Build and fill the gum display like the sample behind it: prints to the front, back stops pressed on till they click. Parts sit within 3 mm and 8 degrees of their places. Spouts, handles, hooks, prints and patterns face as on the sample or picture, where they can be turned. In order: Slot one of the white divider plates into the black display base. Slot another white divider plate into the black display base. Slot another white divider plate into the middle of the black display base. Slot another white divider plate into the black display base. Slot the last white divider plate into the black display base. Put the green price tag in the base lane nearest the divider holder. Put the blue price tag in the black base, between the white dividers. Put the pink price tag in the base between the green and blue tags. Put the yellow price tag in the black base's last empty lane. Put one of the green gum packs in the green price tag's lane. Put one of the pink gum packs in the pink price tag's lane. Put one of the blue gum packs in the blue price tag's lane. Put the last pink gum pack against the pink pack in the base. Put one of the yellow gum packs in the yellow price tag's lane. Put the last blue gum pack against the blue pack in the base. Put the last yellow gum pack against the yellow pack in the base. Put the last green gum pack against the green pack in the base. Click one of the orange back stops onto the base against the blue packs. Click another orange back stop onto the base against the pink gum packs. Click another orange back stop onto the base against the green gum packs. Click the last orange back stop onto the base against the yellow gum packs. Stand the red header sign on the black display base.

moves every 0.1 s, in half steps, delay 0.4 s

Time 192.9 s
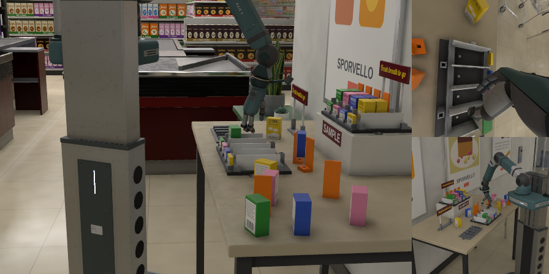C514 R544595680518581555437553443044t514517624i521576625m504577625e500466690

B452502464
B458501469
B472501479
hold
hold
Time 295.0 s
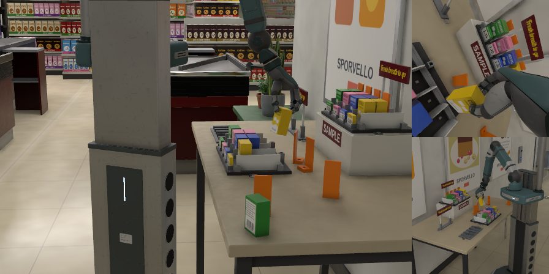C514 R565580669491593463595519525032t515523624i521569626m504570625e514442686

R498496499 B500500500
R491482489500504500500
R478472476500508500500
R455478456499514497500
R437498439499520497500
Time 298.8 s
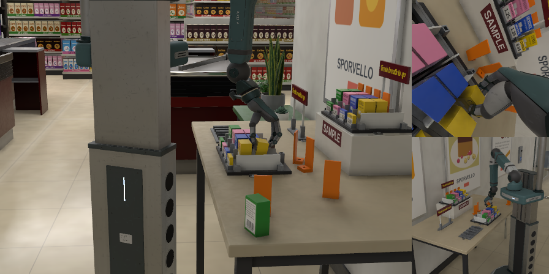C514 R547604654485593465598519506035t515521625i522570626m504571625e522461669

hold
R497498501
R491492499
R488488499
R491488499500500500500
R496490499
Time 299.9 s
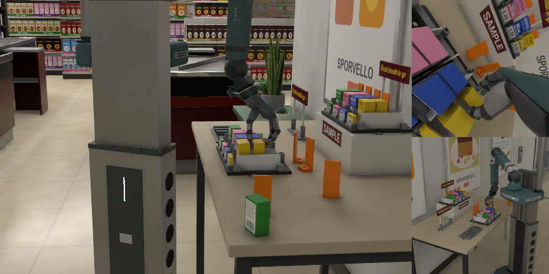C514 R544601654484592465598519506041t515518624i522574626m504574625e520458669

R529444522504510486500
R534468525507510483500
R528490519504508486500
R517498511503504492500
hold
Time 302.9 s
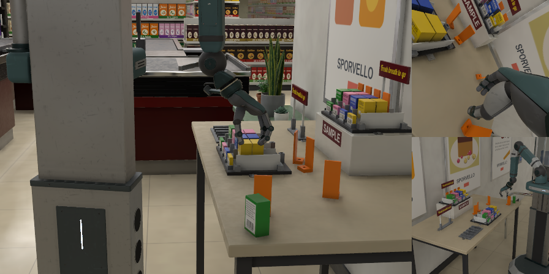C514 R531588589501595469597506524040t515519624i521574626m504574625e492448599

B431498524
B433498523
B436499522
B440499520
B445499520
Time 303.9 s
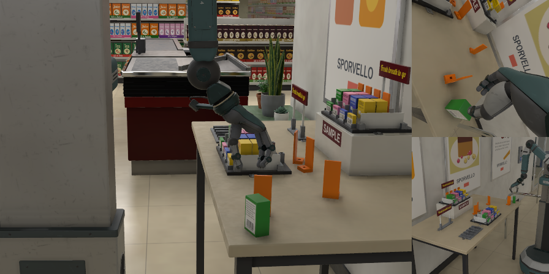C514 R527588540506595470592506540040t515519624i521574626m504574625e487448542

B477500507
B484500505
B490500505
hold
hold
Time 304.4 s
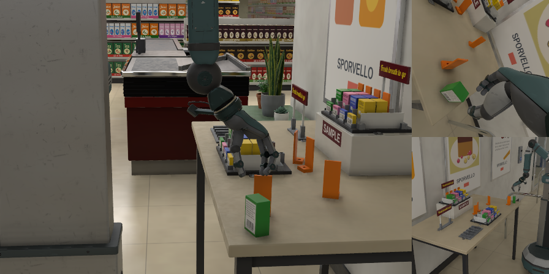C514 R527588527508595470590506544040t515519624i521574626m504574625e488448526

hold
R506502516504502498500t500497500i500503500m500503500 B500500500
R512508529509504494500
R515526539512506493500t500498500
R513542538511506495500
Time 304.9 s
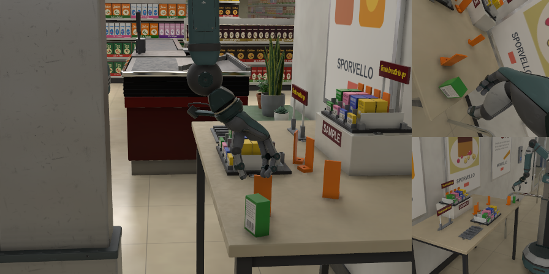C514 R528588525508595470590507544040t515519624i521574626m504574625e488448524

R508544527507502497500
R502536511504502498500
R499520504
hold
hold
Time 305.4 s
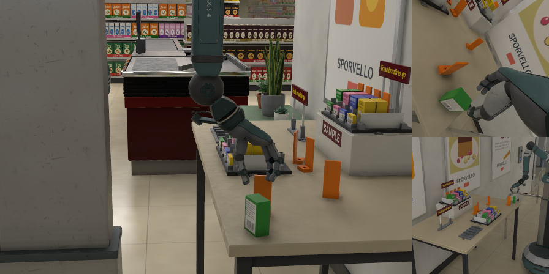C514 R531596534511597478591499541045t515517624i521577626m504577625e494456529

hold
R500500500
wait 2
R501490498507510507500
R504482498516524516500
R506480494526542522500
R504484493532554528500
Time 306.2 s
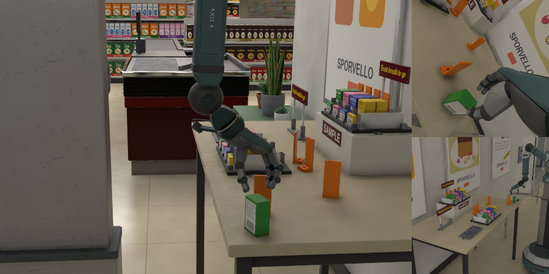C514 R531598534511597479591498540045t515517624i521577626m504577625e495459529

R506488492532562531500
R506492492531566533500
R504494493528568533500
R503496492524568533500
R503496492521570530500
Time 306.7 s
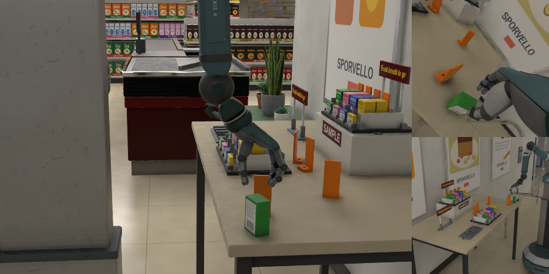C514 R531594534486599502599514503045t515517624i521577626m504577625e491452526

R501498491518570531500
R500500493513572530500
R499500494511572531500
R499500494506572531500
R499500494502572533500
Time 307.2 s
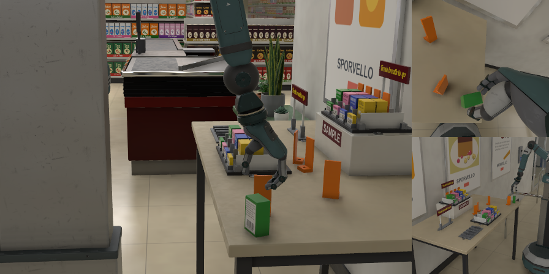C514 R531593533471588537575545452045t515517624i521577626m504577625e491452524

R498502496498574532500
R497502501493572532500
R496502502489572531500
R497502501483570532500
R499502502480570534500
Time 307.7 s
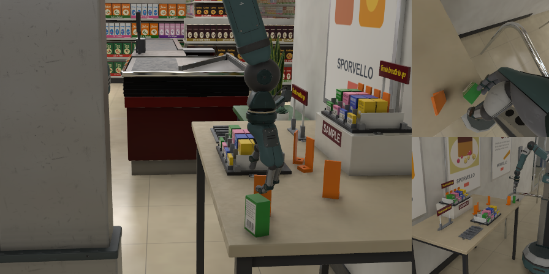C514 R531592533479579557521561424045t515517624i521577626m504577625e493455523

R501502503473568533500
R498504506469566532500
R498506506465562532500
R499510504461560529500
R501514503461554527500
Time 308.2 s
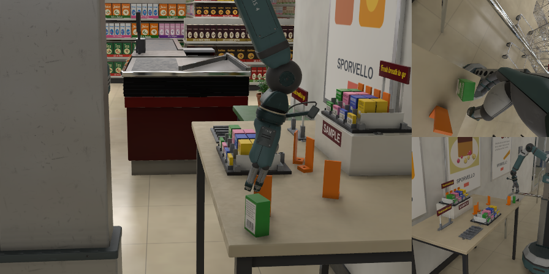C514 R531593533494585553447542427045t515517624i521577626m504577625e497462525

R501516503467540521500
R501518503476526515500
R500512500488514507500
R500504500496504502500
hold
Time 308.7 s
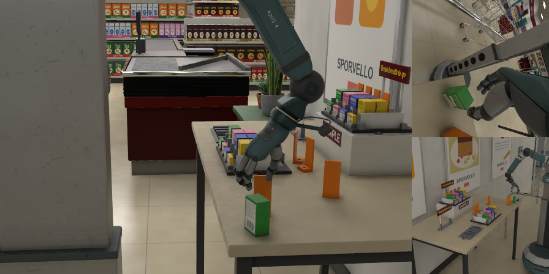C514 R531596533492596527412506454045t515517624i521577626m504577625e503476530

R500500500
hold
hold
hold
hold
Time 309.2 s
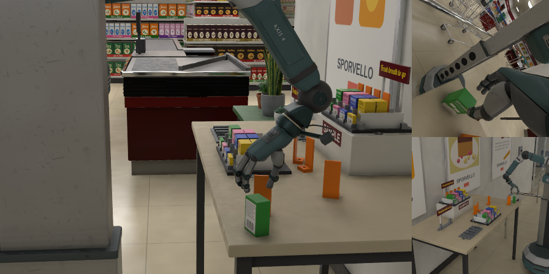C514 R531598533489597520408498461045t515517624i521577626m504577625e504479530

R501518498503498499500
R501538498
R501544498502498501500
R502538501
R500522500
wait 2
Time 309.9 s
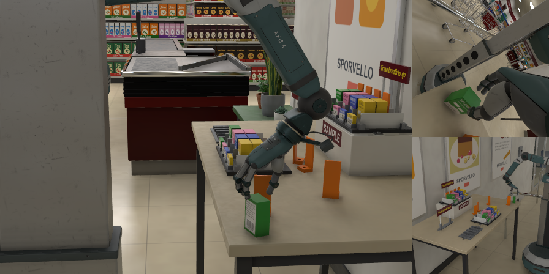C514 R531604533489597522408498460045t515517624i521577626m504577625e505485530

hold
Rt500506500i500494500m500495500
hold
R500500500t500506500i500494500m500495500
Rt500505500i500494500m500495500
Rt500504500i500499500m500495500
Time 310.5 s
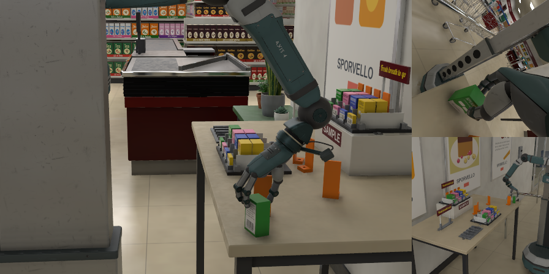C514 R531607533489597522408498460044t515517624i521576626m504576625e506487530

Rt500500499i500498500m500499500
Rt500505499i500496499
Rt500509498i500493498m500498499
hold
hold
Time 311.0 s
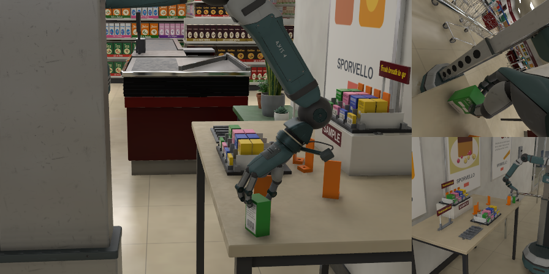C514 R531607533489597522408498460033t515522625i521571626m504570626e506487530

R500488500t501509499
R500466500
R500436500
R500410500
R498396499504496498500
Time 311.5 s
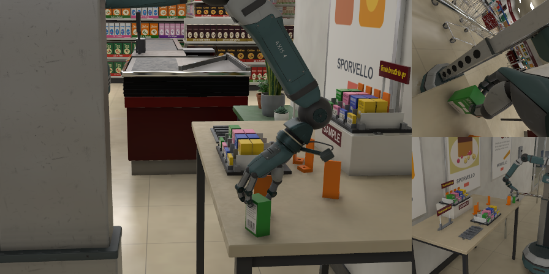C514 R531606533489597522408498460032t515523624i521569625m504570625e506486530

R499394497511490495500
R503414492523476491500
R504442486535460483500
R507468483543448478500
R508480481543440476500
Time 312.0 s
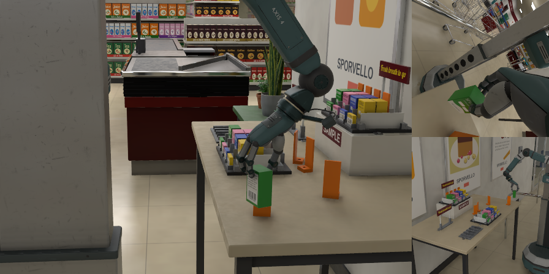C514 R532581533491596526411504455032t515523625i521569625m504570625e500467529

R508486484538438472500
R509488487534436470500
R511490488529432471500
R511492488524430471500
R511494488520430470500
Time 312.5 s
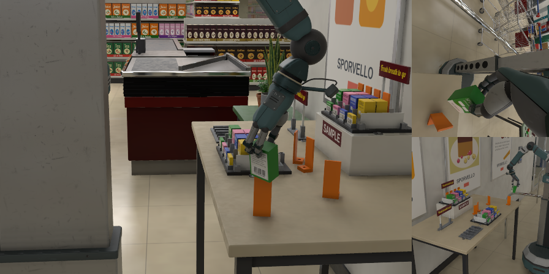C514 R533574529490584553442538428032t515523625i521569625m504570625e492452523

R509494489516430472500
R509494489512428472500
R509494489507428471500
R508494491504428472500
R507494493499426473500
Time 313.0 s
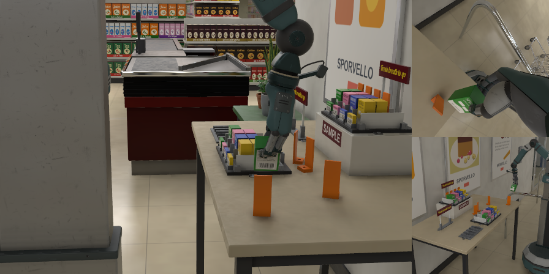C514 R535572526474576559505563422032t515523625i521569625m504570625e486446519

R507496493496426473500
R507496493492426473500
R506496494489426473500
R505496496486428474500
R502496497482430476500
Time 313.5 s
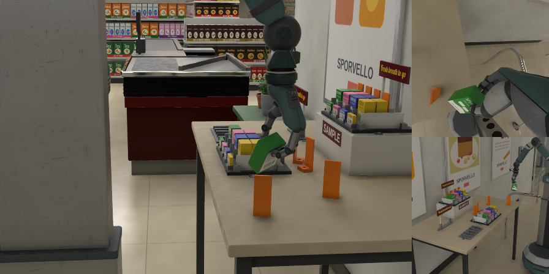C514 R537571523460585535571553453032t515523625i521570625m504570625e482442518

R502498497478430476500
R502498497476430475500
R501498496473434475500
R499498497476444479500
R499500497481460485500
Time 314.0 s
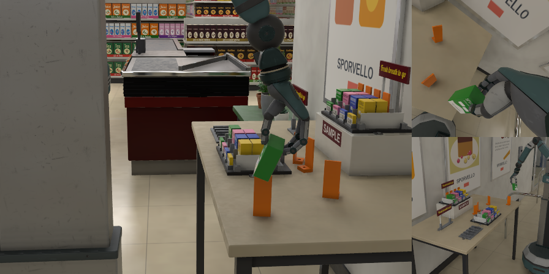C514 R539570520468595500595532498032t515523625i521569625m504570625e479438519

R499500497487476491500
hold
hold
R500500500500500500500
hold
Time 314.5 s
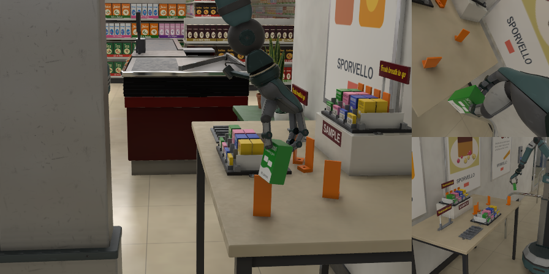C514 R540570518492595471591519537032t515523625i521569625m504570625e477437520

hold
B501500500
B504500499
B510500497
B516500496
B522500495
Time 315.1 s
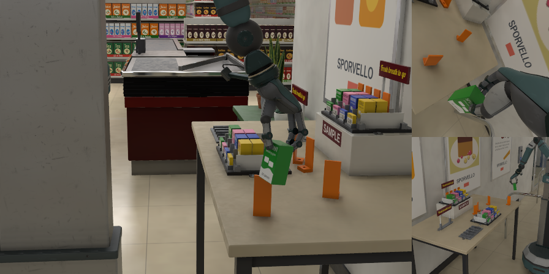C514 R540570518492595471591519537032t515523625i521569625m504570625e477437520

B527500494
B532500492
B537500491
B541500490
B546500489
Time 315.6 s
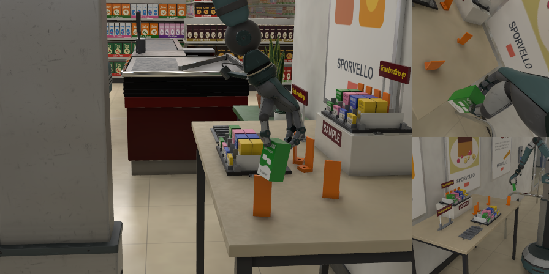C514 R539570527491595471592519535032t515523625i521569625m504570625e476437529

B550499488
B555499487
B558499488
B562499488
B565499486
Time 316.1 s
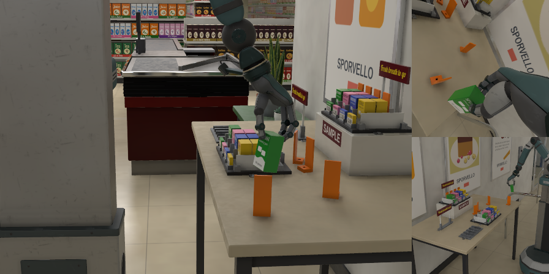C514 R538570546490595472593519531032t515523625i521569625m504570625e476437549

Rt501508498m501497499 B568499485
B570499484
B572499484
B574499484
B575499483
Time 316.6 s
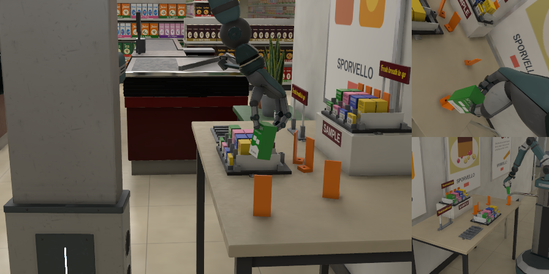C514 R538570571489595472594519527032t515523625i521569625m504570625e476437580

B575499482
B576499482
B576499483
B576499483
B576499483
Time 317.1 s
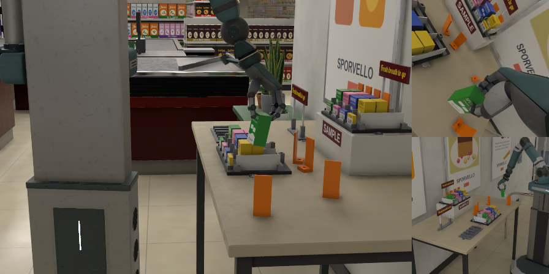C514 R540570606487595473596519521032t515523624i521569625m505570625e478437616

B574498483
B572498483
B570499485
B568499487
B566499486
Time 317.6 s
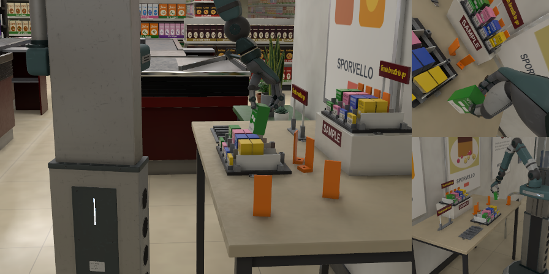C514 R544570636486595474597519515032t515523624i521569625m505570625e483437652

B563499486
B559499487
B555499487
B551499489
B547499490
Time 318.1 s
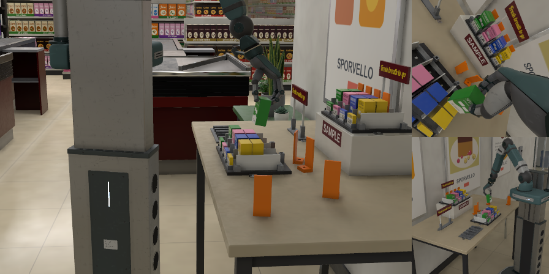C514 R549570667484595474598519509032t515523624i521569625m505570625e489437684

B543499491
B538499492
B533500494
B528500495
B523500495
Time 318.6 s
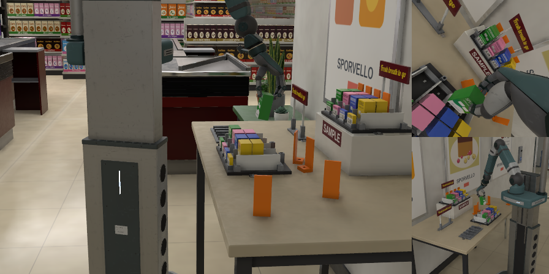C514 R554570687483595475598519505032t515523624i521569625m505570625e495437708

B517500495
B511500497
B506500498
hold
hold
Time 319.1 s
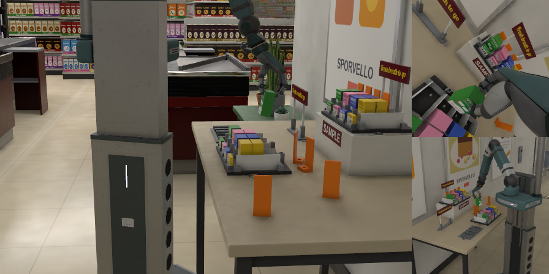C514 R557570697482595475598519503032t515523624i521569625m505570625e498437720

hold
R484500513500498500500 B500500500
R467504528500494500500
R452520540499492502500
R447540544499492502500
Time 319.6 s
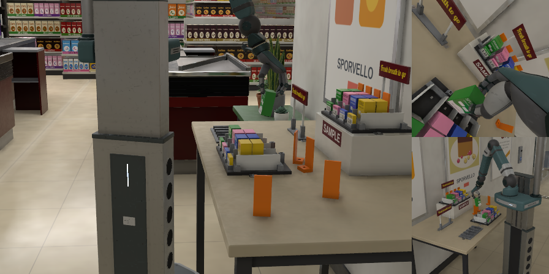C514 R557570698483595476598519503032t515523624i521569625m505570625e498437722

R459564533500494500500
R478578519t502509498i500495499
R492570509
R498548503
R499524502
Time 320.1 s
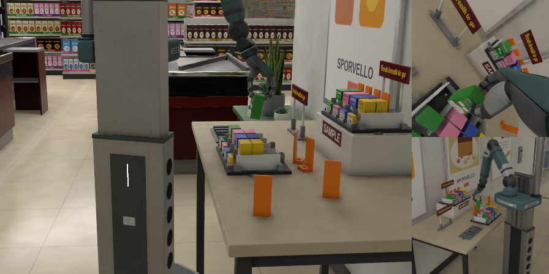C514 R546578707484595474598519508032t515523624i521569625m505570625e501438723

hold
hold
hold
hold
Rt499508498
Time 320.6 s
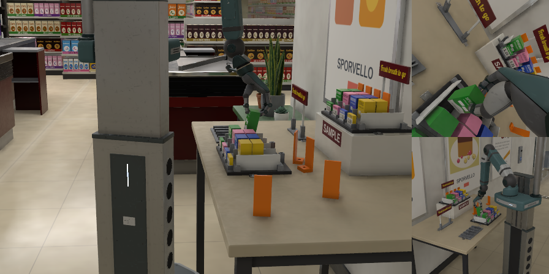C514 R545590708484595474598519509032t517523624i521570625m505570625e509447721

R502498501
hold
hold
hold
hold
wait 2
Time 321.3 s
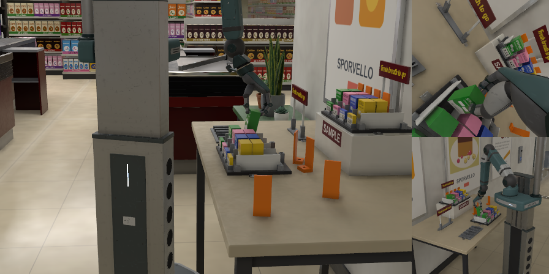C514 R545589708484595474598519509032t516523624i521570625m505570625e509447721

R498512499499498502500
R497526498
R494538498
R491544499
R488542499498500499500
R488536499
R490530501
R493524500
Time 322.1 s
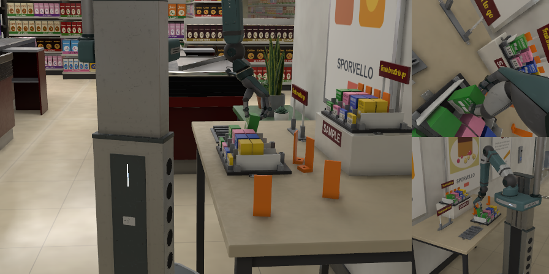C514 R544596708483595473598520510032t516523624i521570625m505570625e514453719

R496512499
R497504501
hold
hold
hold
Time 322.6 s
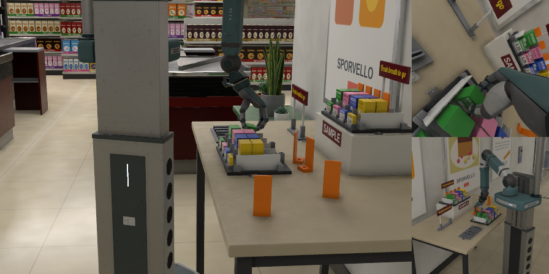C514 R542604707484595473598519509032t516523624i521569625m505570625e517459717

hold
hold
R500500500
hold
hold
hold
R500500500
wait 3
Rt501506499i500496499
Rt500502500i500499500m500499500
Rt500499500i500501500m500501500
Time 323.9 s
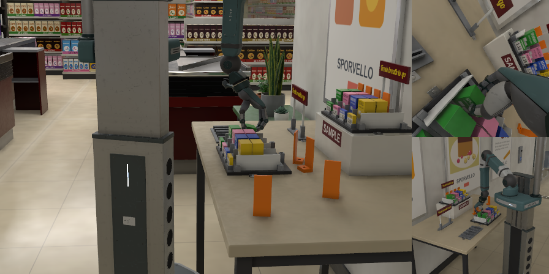C514 R542604707484595473598520509033t516522624i521570625m505570625e517459717

Rt500497500i500503500m500503500
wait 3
R493496500
R486492500
R488490499
R493490500
R496490499
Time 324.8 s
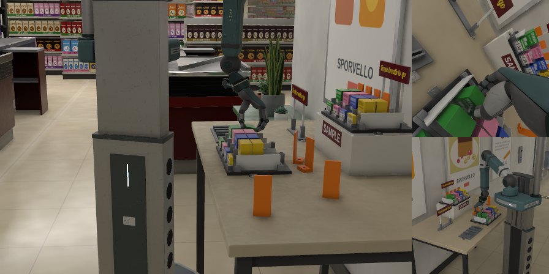C514 R541603707484595473598520509038t515520624i521572625m505573625e517459717

R498486499500500500500
R498476499
R505464496500502500500
R532456478503510495500i500501500m500501500
R559456458505520489500i500502500
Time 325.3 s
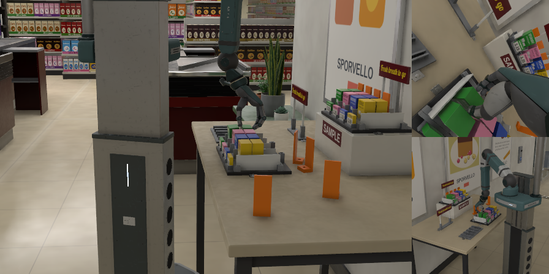C514 R540601707484595472598520509038t515520624i521572625m505573625e515456717

R578466441507526486500
R585478434508528484500
R588488429507530483500
R586494425508530481500
R581502424508528481500
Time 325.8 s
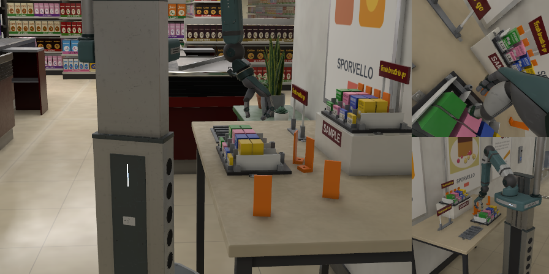C514 R550591700487596477599513497039t516520624i521574625m505574625e510450717

R574510432507524483500
R553520449504518486500
R532524466503512492500
R513516484501506496500
hold
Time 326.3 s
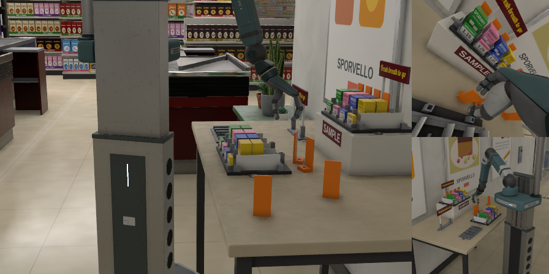C514 R575591680498599487595499470040t516520624i521574625m504574625e513458709

hold
hold
hold
hold
hold
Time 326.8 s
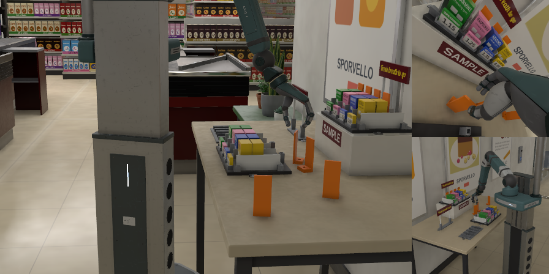C514 R577593677500599488594496467040t516520624i521574625m505574625e515463707

R500516500497498501500t500511500i500489500m500488500
R501532498497496501500
R501538498t500502500i500497500m500499500
R501532498t500504499i500498499m500500499
R497518501t500502500i500497500m500498500
R497506501t500503500
Rt500502500
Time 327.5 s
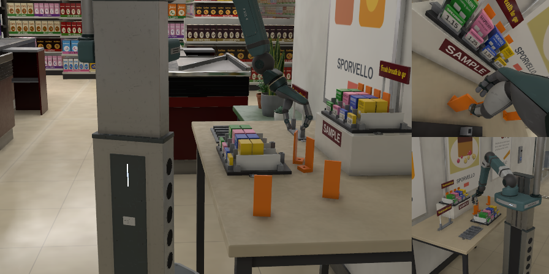C514 R578599677500599487595496468022t516528624i521565625m505564625e517467706

Rm500499500
Rt499503500i500496500m500495500
Ri500495500
Rt500503501i500495500m500495500
Rt500503501i500495500m500495500
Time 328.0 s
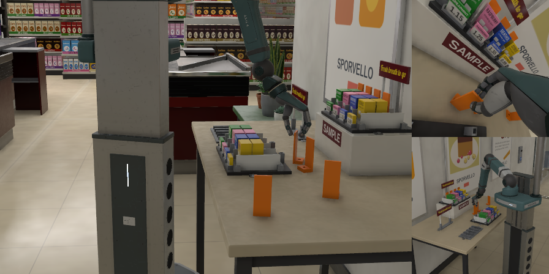C514 R577601677500599487595496468018t516530624i521563625m505563625e517469706

Rt500504500i500495500m500495500
Rt500505500i500495500m500495500
Rt500506500i500495500m500495500
Rt500502499i500498499m500499499
R500500500t500505498i499497498m500499498
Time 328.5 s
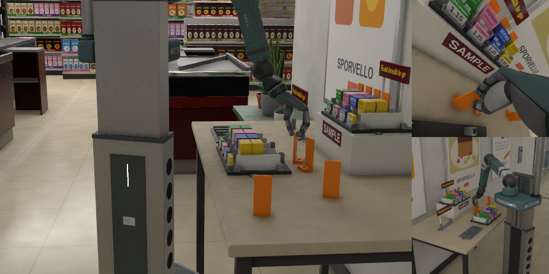C514 R577601677500599487595496468006t515534625i521556626m505555626e517469706

hold
Rt501508498i499495499m500496499
hold
R500496500
R500478500
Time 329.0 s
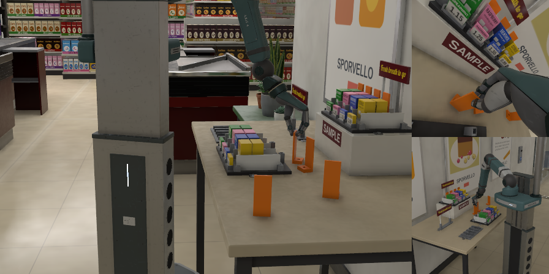C514 R577601677500599487595496468003t515536624i521554625m504554625e517469706

R500454500
R500424500
R496404502
R484398513
R470406528500498500500
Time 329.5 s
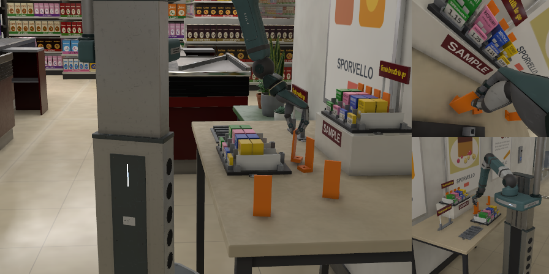C514 R577594677500599487595496468002t515536625i521553626m504553626e516465706

R450432543500496500500
R436460553499494502500
R442484548
R460496536
R479500520502498501500
